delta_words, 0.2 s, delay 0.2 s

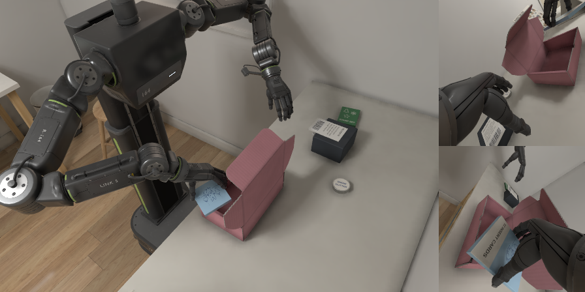R -97 715 547, 20 97 -13, 88 -12 45, 80, tips 12 -12 103, 18 80 105, 3 81 105, -10 76 101, -23 75 92. L 125 698 837, 6 98 -20, -29 21 93, 79, tips 13 6 104, 17 -85 105, 3 -85 105, -11 -85 102, -23 -82 89. Base. Camera 1665, -7 71 70, 100 9 0

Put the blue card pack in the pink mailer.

R right 49 down 17 away 45 tipnear 9 ccw 23 tipleft 1 close 15t500517504i499488501m500494500r500499500l500500500 L right 0 open 1m500499500r500501500l499497498 B500500500
